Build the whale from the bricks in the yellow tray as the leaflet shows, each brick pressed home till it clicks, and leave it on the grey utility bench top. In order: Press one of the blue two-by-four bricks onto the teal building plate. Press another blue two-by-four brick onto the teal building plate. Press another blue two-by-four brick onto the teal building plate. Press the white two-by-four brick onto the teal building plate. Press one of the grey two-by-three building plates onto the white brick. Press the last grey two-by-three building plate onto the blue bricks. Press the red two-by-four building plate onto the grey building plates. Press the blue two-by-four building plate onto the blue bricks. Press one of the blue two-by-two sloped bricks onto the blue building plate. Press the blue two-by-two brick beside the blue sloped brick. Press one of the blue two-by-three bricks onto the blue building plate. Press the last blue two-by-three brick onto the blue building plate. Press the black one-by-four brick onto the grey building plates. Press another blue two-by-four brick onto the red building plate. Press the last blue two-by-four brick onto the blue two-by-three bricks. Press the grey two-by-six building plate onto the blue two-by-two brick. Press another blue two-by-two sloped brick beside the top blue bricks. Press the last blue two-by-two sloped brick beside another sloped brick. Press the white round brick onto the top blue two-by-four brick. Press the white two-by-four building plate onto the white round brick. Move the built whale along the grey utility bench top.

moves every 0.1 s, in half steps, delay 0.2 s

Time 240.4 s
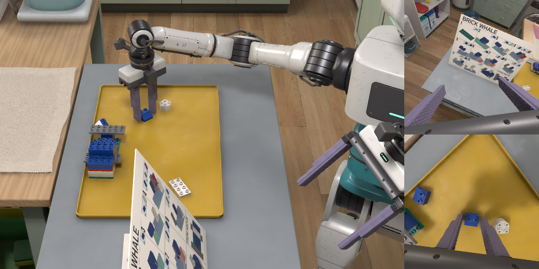C538 R455793639500600500575500567042e525747653 L550717466436576493454470584128e662696465

R500500500500500500490
R500500500500500500490
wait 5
R499484498
R496462493
R487434470500508500500
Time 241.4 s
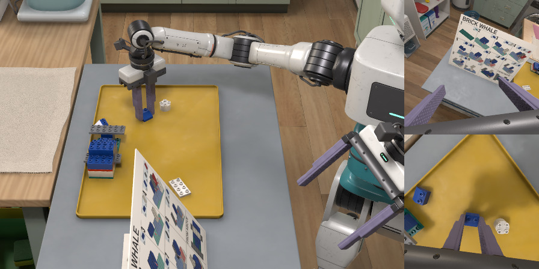C538 R455793639500600500575500567030e525747653 L550718466436576493454470584128e662696465

R477418443500520500500
R462428415500530500500
R452450392499538498500
R448474383500540500500
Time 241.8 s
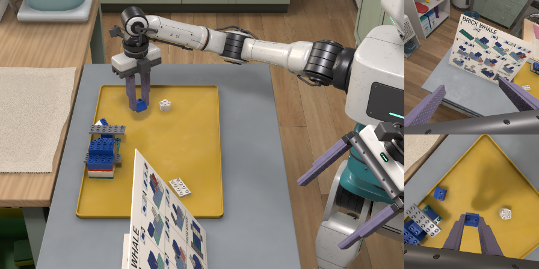C538 R451778630499600500581501559030e519742650 L550717466436576492454470584128e662696465

R449492380500540500500
R449500380498542501500
R447500381497542502500
R449502385497540502500
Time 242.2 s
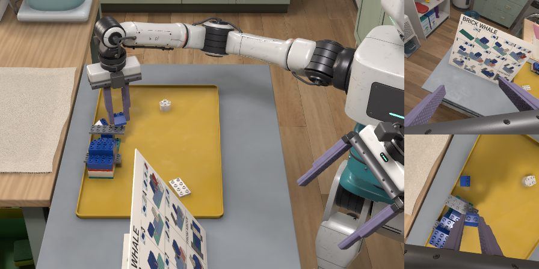C538 R439773604501600501595498531030e505728637 L550717466436576492454470584128e662696465

R453502394499536503500
R467502426499524503500
R479502458497514502500e494478451
R490502485e498486479
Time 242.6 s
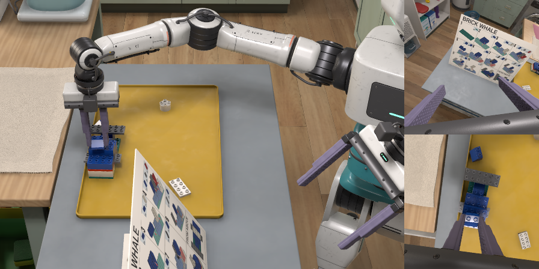C538 R429773580501600501600499503030e496708615 L550718466436576492454470584128e662696465

Re499496496
hold
hold
hold
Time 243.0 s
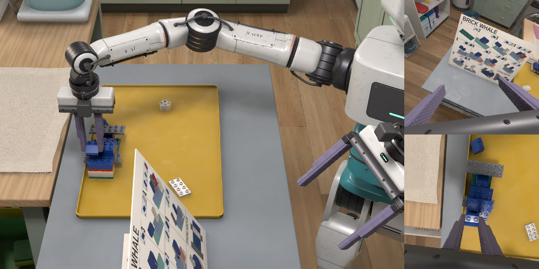C538 R427773577500600500600500498030e495705609 L550718466436576492454470584128e662696465

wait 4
R498508501
R498514501
R500516500
R501518502
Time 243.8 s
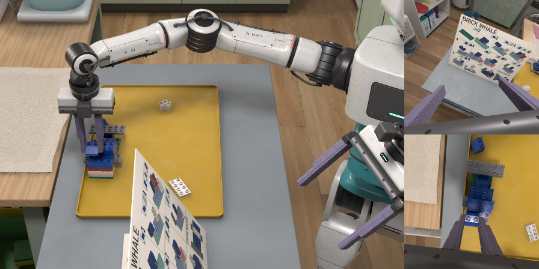C538 R427774577500600500600500498030e495705609 L550717466436576493454470584128e662696465

R499518503
R499516503
R501510502e500496500
R500508500
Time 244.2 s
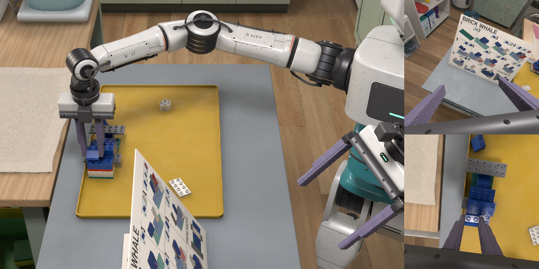C538 R427778577500600499600500498030e495707609 L550718466436576493454470584128e662696465

R499506498501500502500
R498510501
R499514503
R499520503
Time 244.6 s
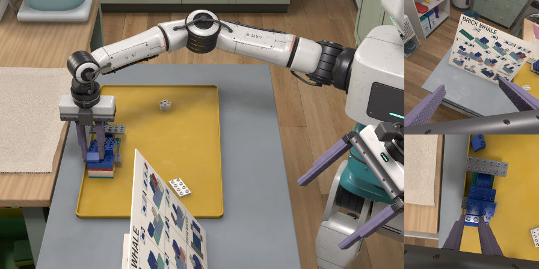C538 R427779577500600500600500498030e495706609 L550717466436576493454470584128e662696465

R499524503
R499528503
R499530503
R499528503
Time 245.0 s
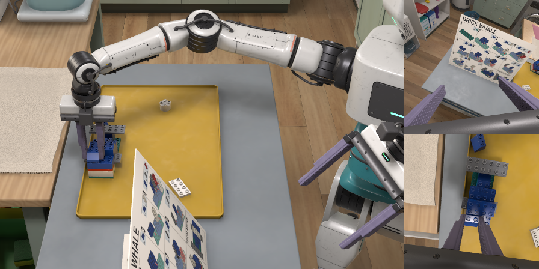C538 R427779577499600501600501499030e495706608 L551717466435576493455470584128e662696465

R499520503
R499512503e501496504
R499510503
hold
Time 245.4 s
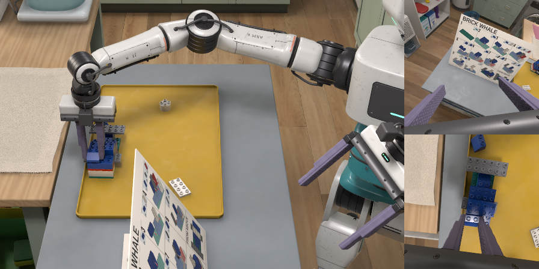C538 R427779577499600501600501498030e495706608 L550718466436576493454470584128e662696465

hold
hold
R500502500
R499496503
hold
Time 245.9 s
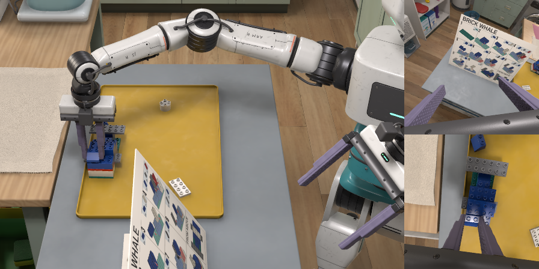C538 R427779577499600500600501498030e495705608 L550717466436576493454470584128e662696465

hold
R501502502
R500506500
R498508501
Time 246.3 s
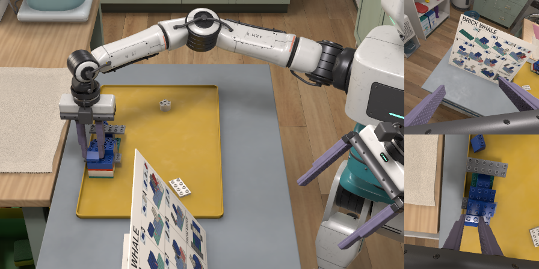C538 R427779578500600500600500498030e495705609 L550717466436576493454470584128e662696465

R500508500
R500512500
R500516500
R498522501
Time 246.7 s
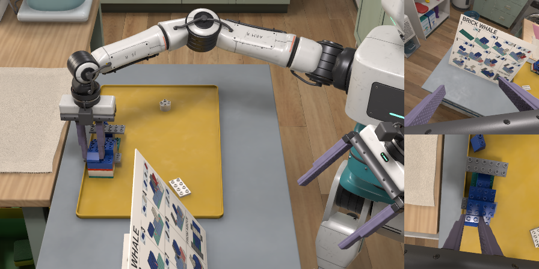C538 R427780578499600500600501498030e495705609 L550717466436576493454470584128e662696465

R498524501
R499522503
R498520501
R500512500
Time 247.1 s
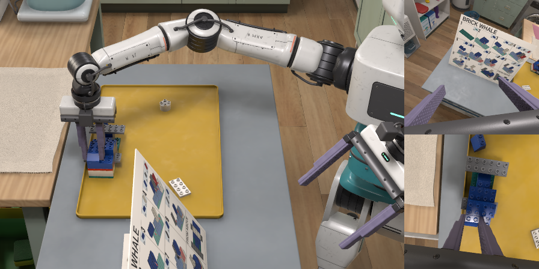C538 R427780578499600500600501498030e495705608 L550717466435576493455470584128e662696465

R500504500
R500502500
hold
hold
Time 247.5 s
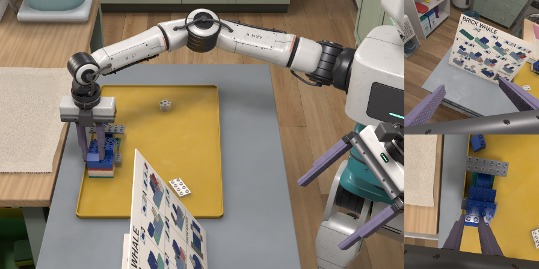C538 R427780578500600500600500498030e495705609 L550718466436576493454470584128e662696465

hold
R500502500499500498510
R500502500499500498507
R500502500500500500500
hold
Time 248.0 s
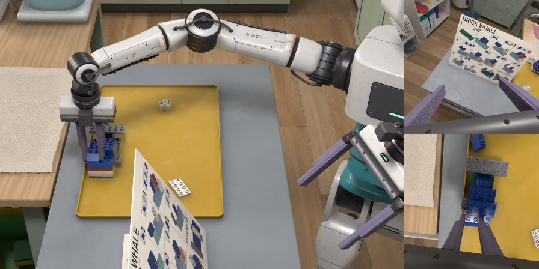C538 R427780578500600500600500498030e495705609 L550717466436576493454470584128e662696465

hold
hold
R500496500
R500484500
R500474500
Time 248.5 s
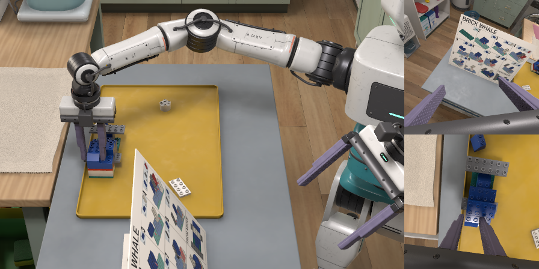C538 R427781578500600500600500498037e495705609 L550717466436576493454470584128e662696465

R499476503
R499482510500498500484
R499490539500488500500
R497496572500480500500
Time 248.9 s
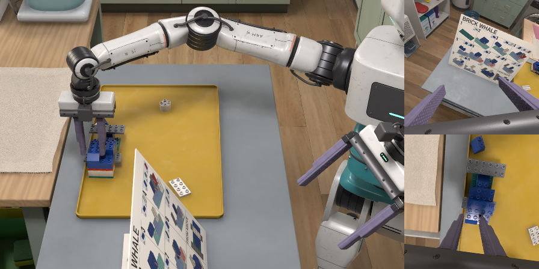C538 R427776578500600500600500498037e495704609 L550717466436576493454470584128e662696465

R498500602500472500500
R498502624502466499500
R498506631502462499500
R499514628502462499500
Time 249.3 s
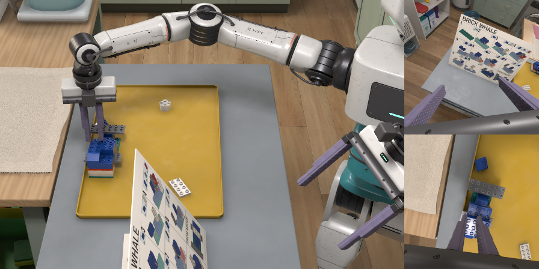C538 R427775593499600500599501513021e497707619 L550718466436576493455470584128e662696465

R500538611502468499500
R501558591502474499500
R501552555503484501500
R498534523e504516507
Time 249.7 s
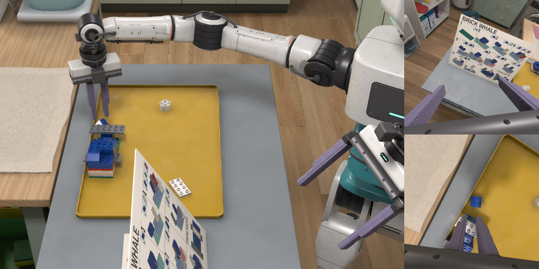C538 R426779620500600499592500539021e500719630 L550717466436576493455470584128e662696465

R500514507e502498506
Re499496503
R498500501
hold
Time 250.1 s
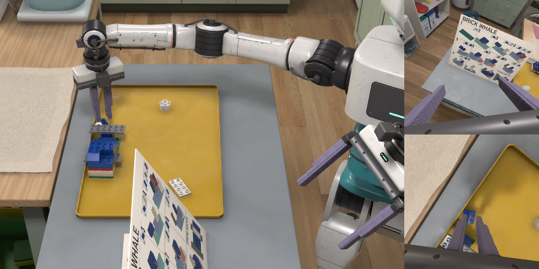C538 R427787627500600500589500546021e502725632 L550717466436576493454470584128e662696465

hold
hold
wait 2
R499498498
hold
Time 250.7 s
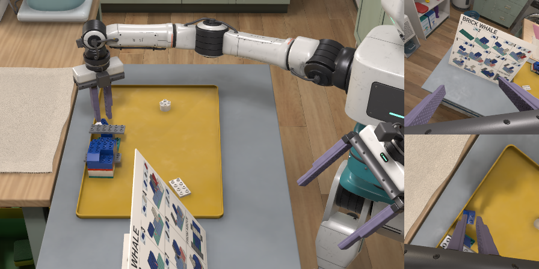C538 R427787627500600500589500546021e502724632 L550718466436576493454470584128e662695465

hold
hold
R500508500
R502512499
R500510500
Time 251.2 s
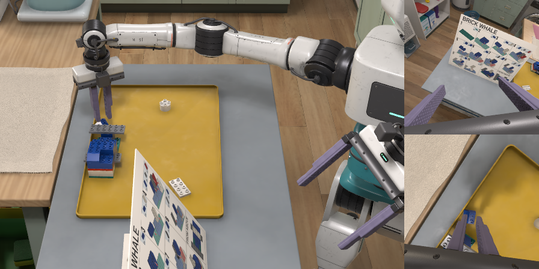C538 R426787627500600500589500546021e501724632 L550718466436576493454470584128e662695465

R500506500
R500506500
R500506500500502500479
R500504500
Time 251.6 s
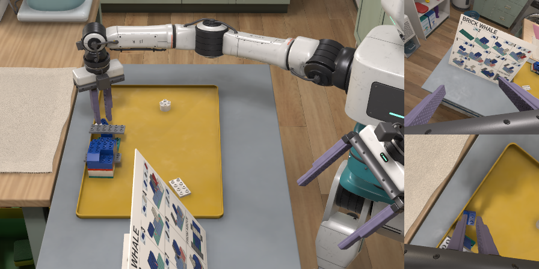C538 R426789627500600500589500546021e502725632 L550717466436576493454470584128e662695465

R500502500
R500502500
hold
hold
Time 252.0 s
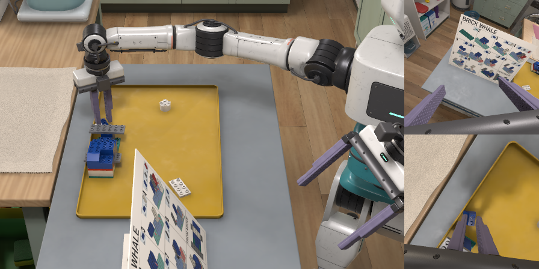C538 R427790627500600500589500545020e502725632 L550717466436576493454470584128e662695465

hold
hold
R500484500
R501460497500498500500
R502432489500492500500
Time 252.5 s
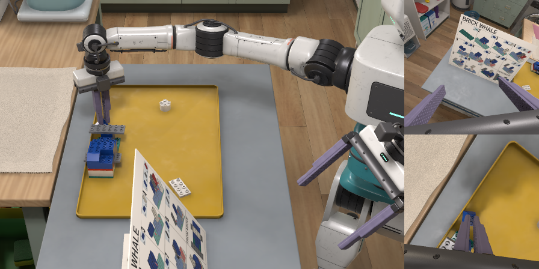C538 R427789627500600500589500545008e502725632 L550718466436576493454470584128e662695465

R506414472500480500500
R513426433502456499500
R522454399502434499500
R525478380499422498500
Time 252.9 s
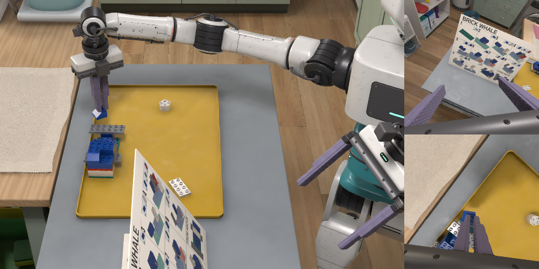C538 R427774622499600500583501555008e501721631 L550717466436576493454470584128e662695465

R525494372499416498500
R525502372499418498500
R524502381496424498500
R517502417496446498500
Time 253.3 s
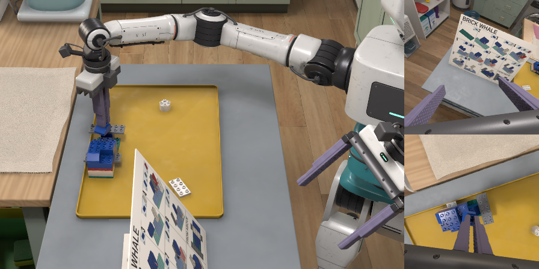C538 R432769595499600502537499593008e500714628 L550717466436576492454470584128e662695465

R509502453497470499500
R503502479497488499500
R500502493497496499500
hold
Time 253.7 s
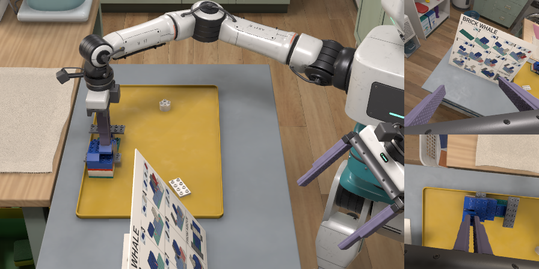C538 R435770579500600501502499600008e498706621 L550718466436576492454470584128e662695465

hold
R498506501
R498514501
R500518500
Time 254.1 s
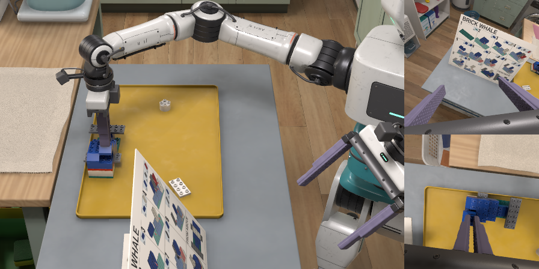C538 R435770579500600499502501600008e498706621 L550717466436576493454470584128e662695465

R500518500
R498518501
R498516504
R498512504
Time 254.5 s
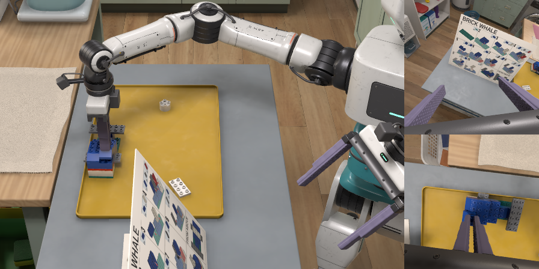C538 R435774579500600500502500600008e498706621 L550718466436576493454470584128e662696465

R498508501
R500506500
R500508500
R500510500
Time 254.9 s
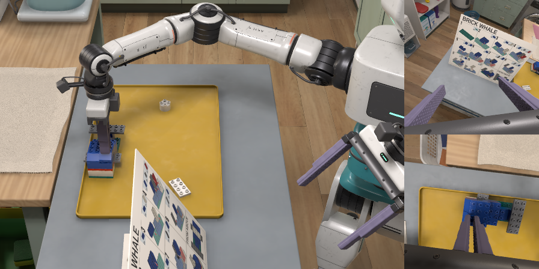C538 R435776579500600500502500600008e498707621 L550718466436576493454470584128e662695465

R500512500
hold
hold
R500508500
R500504500
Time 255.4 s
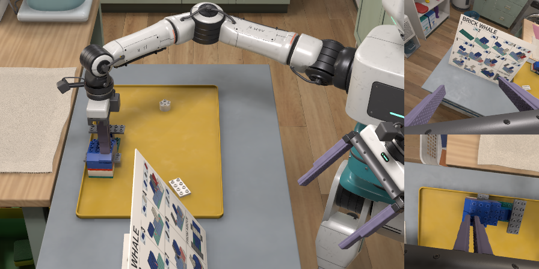C538 R435776579500600500502500600008e498707621 L550717466436576493455470584128e662695465

R500502500
hold
hold
R500500500
R500500500500500500510
R500500500500500500505
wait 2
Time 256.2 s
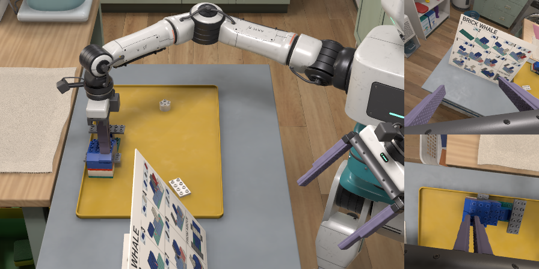C538 R435776579500600500502500600008e498707621 L550718466436576493454470584128e662696465

hold
hold
hold
hold
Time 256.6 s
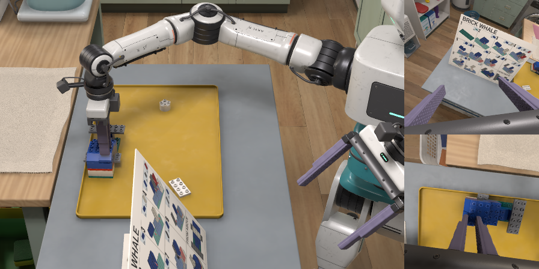C538 R435776579500600500502500600018e498707621 L550717466436576493454470584128e662695465

R500498500
R501494497
R499490496500500500487
R501492494
R501500494
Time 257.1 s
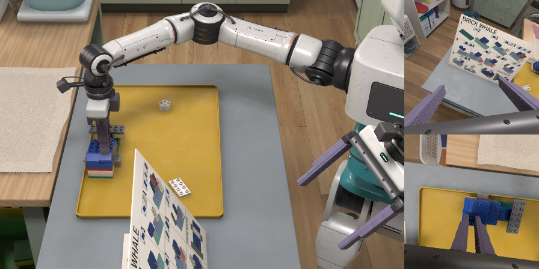C538 R435776579500600500502500600013e498707621 L550717466436576493454470584128e662695465

hold
hold
R500504500
R500510500
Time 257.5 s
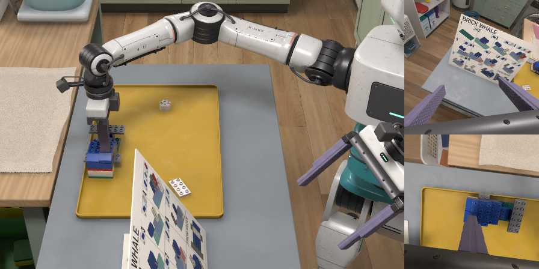C538 R435775578500600500502500600000e498706620 L550718466436576493454470584128e662695465

R501516502
R501522502
R501530502
R499530503
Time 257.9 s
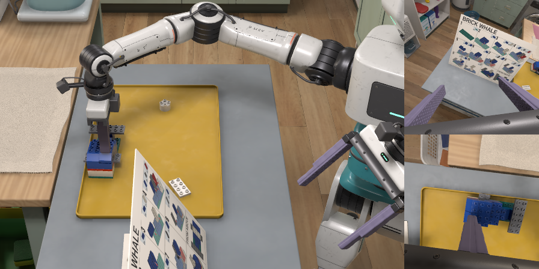C538 R435776578500600500502500600000e498706620 L550717466436576493454470584128e662695465

R499532503
R499530503
R499516503
R499504503
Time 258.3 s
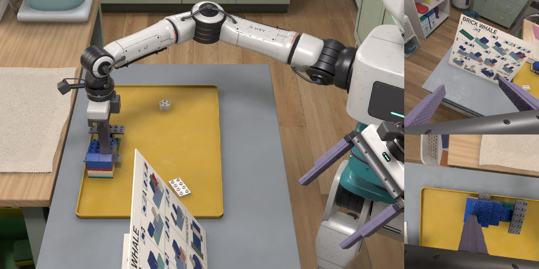C538 R435776578499600500502500600000e497706619 L551717466435576492455470584128e662695465

R499502503
hold
hold
R500502500
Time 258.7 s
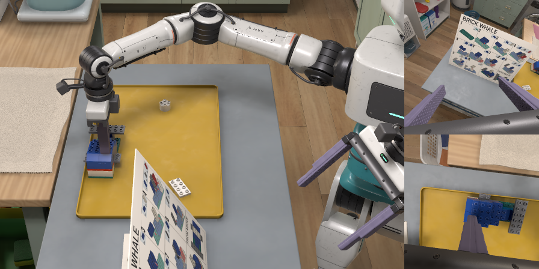C538 R435776578500600500502500600000e498706620 L550718466436576493454470584128e662696465

R500500500
R500496500
R501492502e501508504
R505492511500502500500
R513498527500508500538
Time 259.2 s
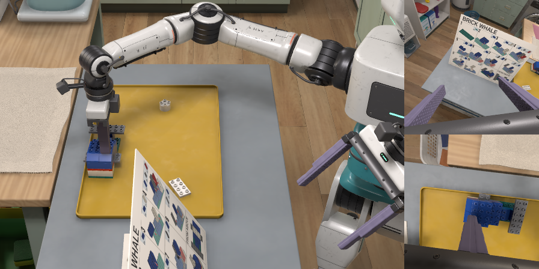C538 R435776578500600500502500600000e498706620 L550717466436576493454470584128e662695465

R528500560500518500500
R541502590500526500500e529628572
R543504589500528500500
R538504585502526499500
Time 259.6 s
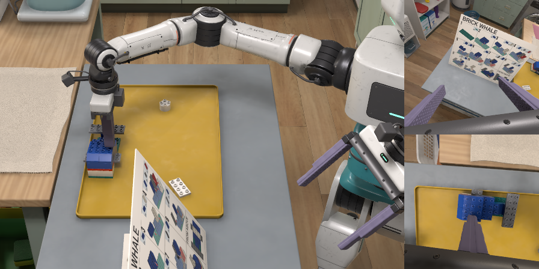C538 R438775586500600500509500600000e500716629 L550718466436576493455470584128e662696465

R538504578502524496500e532550534
R543514589502526496500e546528554
R546522601503528498500e559520566
R550524611502532499500e567518568
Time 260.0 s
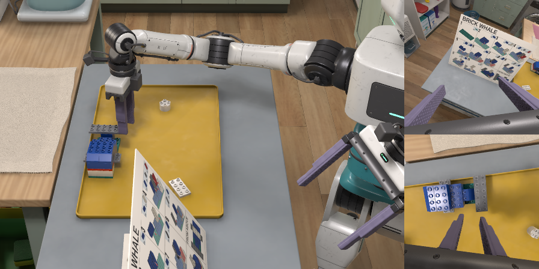C538 R447776604500600498529502596038e508738638 L550718466436576493454470584128e662696465

R553526619502534499500e577522564
R554530620502536499500e576526553
R553530616502534499500
R543526594502526499500
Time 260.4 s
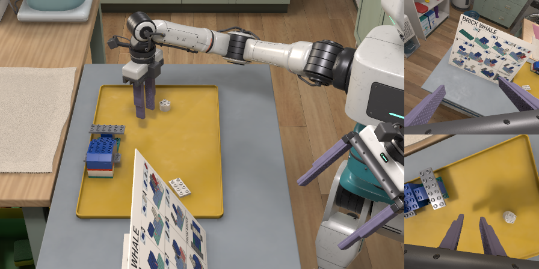C538 R458781629500600499551501586038e523744653 L550717466436576493455470584128e662696465

R527518559502516499500
R513510527503508498500
R504504509502504499500
hold
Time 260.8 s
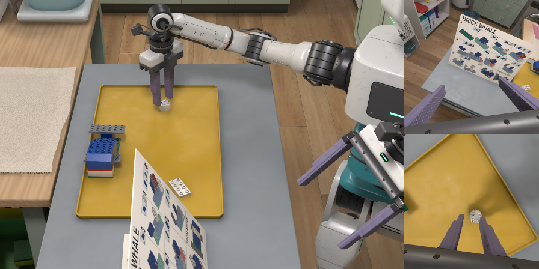C538 R468786649499600499567501574038e536749660 L550717466436576493454470584128e662696465

hold
hold
R500500500500490500500
R501500502500484500500
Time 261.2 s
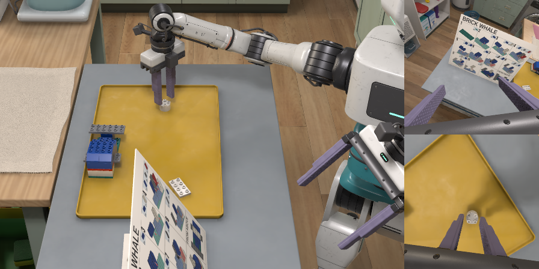C538 R468787650500600500569500573038e537749660 L550717466436576493454470584128e662696465

R501506502502490499500
R501510502502496499500
R500508500
R500506500
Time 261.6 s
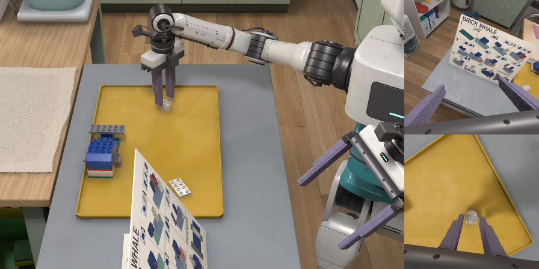C538 R468788650500600500563500578038e537749660 L550717466436576493454470584128e662696465

R500506500
R500506500498500501462
R500506500
R502504499500500500500
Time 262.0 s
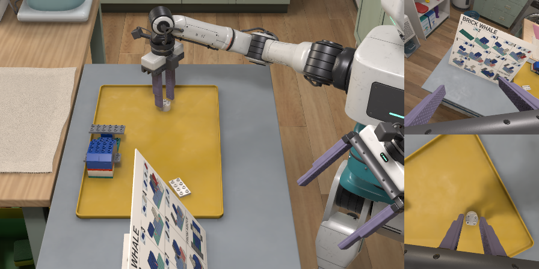C538 R468789650500600500562500578038e537749660 L550717466436576493454470584128e662696465

hold
R500500500
hold
hold
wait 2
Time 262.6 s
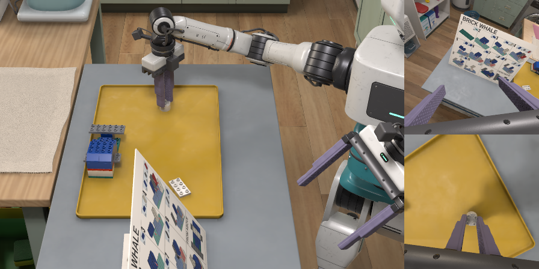C538 R469790650500600500562500578024e538749660 L550718466436576493454470584128e662696465

R500486500
R497468495
R488442479500494500500e474458505
R475422459500488500500e460428505
R459424428500480500500e441428487
